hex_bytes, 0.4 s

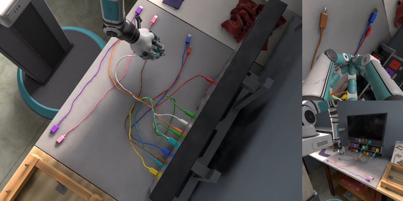R 38 1189 465, 63 77 -11, 50 -51 -70, 5, tips 0 -18 145, 4 -5 142, 6 6 143, -4 3 143, -15 -1 145. Base. Camera 1274, 1 98 22, 100 -1 0

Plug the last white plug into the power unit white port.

73EA818A15597A6A18FD6800800800800800800800800800800800800800800800800800800
